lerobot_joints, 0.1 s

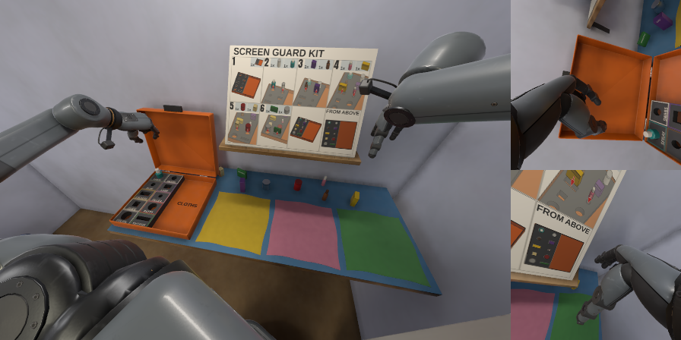R joints 141 40 -125 99 105 -46 77, 629 5 377, 0 0 -100, 100 0 0, 96, tips 17 -13 122, 29 106 123, 6 107 125, -18 107 121. L joints -66 71 61 86 -67 42 110, 348 717 285, 20 49 -85, -97 24 -10, 19, tips 16 -21 124, 26 -71 125, 6 -44 75, -13 -41 66. Torso joints 668. Base. Head 35 42. Camera 119 48 630, 61 43 -67, 57 -82 0
{"right_j1.pos": 141.1, "right_j2.pos": 39.9, "right_j3.pos": -125.0, "right_j4.pos": 98.9, "right_j5.pos": 104.7, "right_j6.pos": -46.3, "right_j7.pos": 76.9, "right_grip.pos": 100, "right_thumb_x.pos": 16.9, "right_thumb_y.pos": -12.7, "right_thumb_z.pos": 121.9, "right_index_x.pos": 29.1, "right_index_y.pos": 105.9, "right_index_z.pos": 123.5, "right_middle_x.pos": 5.6, "right_middle_y.pos": 107.0, "right_middle_z.pos": 124.6, "right_ring_x.pos": -18.0, "right_ring_y.pos": 106.8, "right_ring_z.pos": 121.1, "left_j1.pos": -66.3, "left_j2.pos": 71.1, "left_j3.pos": 60.7, "left_j4.pos": 85.8, "left_j5.pos": -67.3, "left_j6.pos": 41.6, "left_j7.pos": 110.0, "left_grip.pos": 20, "left_thumb_x.pos": 16.3, "left_thumb_y.pos": -21.4, "left_thumb_z.pos": 123.7, "left_index_x.pos": 25.7, "left_index_y.pos": -70.7, "left_index_z.pos": 125.3, "left_middle_x.pos": 5.6, "left_middle_y.pos": -43.9, "left_middle_z.pos": 74.9, "left_ring_x.pos": -13.1, "left_ring_y.pos": -40.6, "left_ring_z.pos": 66.3, "t1.pos": 668.4, "forward.pos": 0.0, "left.pos": 0.0, "turn_left.pos": 0.0, "pan.pos": 35.0, "tilt.pos": 42.0}

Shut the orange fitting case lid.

{"right_j1.pos": 141.1, "right_j2.pos": 39.9, "right_j3.pos": -125.0, "right_j4.pos": 98.9, "right_j5.pos": 104.7, "right_j6.pos": -46.3, "right_j7.pos": 76.9, "right_grip.pos": 100, "right_thumb_x.pos": 16.8, "right_thumb_y.pos": -12.7, "right_thumb_z.pos": 121.9, "right_index_x.pos": 29.1, "right_index_y.pos": 105.9, "right_index_z.pos": 123.5, "right_middle_x.pos": 5.6, "right_middle_y.pos": 107.0, "right_middle_z.pos": 124.6, "right_ring_x.pos": -18.0, "right_ring_y.pos": 106.8, "right_ring_z.pos": 121.1, "left_j1.pos": -64.0, "left_j2.pos": 72.9, "left_j3.pos": 64.7, "left_j4.pos": 84.7, "left_j5.pos": -73.3, "left_j6.pos": 48.1, "left_j7.pos": 121.8, "left_grip.pos": 20, "left_thumb_x.pos": 16.4, "left_thumb_y.pos": -21.4, "left_thumb_z.pos": 123.7, "left_index_x.pos": 25.8, "left_index_y.pos": -70.1, "left_index_z.pos": 125.2, "left_middle_x.pos": 5.6, "left_middle_y.pos": -43.9, "left_middle_z.pos": 74.7, "left_ring_x.pos": -13.3, "left_ring_y.pos": -40.6, "left_ring_z.pos": 66.4, "t1.pos": 668.2, "forward.pos": 0.0, "left.pos": 0.0, "turn_left.pos": 0.0, "pan.pos": 35.0, "tilt.pos": 42.0}
